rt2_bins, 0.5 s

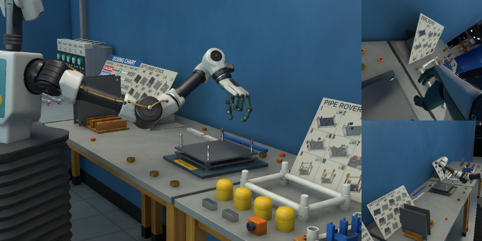R 422 -690 195, -12 0 -99, -5 -100 1, 35, tips 15 22 124, 24 72 125, 6 72 125, -10 40 66, -21 39 60. Base. Camera -1313 -1489 615, 84 50 -22, 51 -86 0

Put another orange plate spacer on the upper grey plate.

0 128 128 128 128 128 128 161 128 128 128 128 128 128 128 128 128 128 128 128 128 128 128 106 51 162
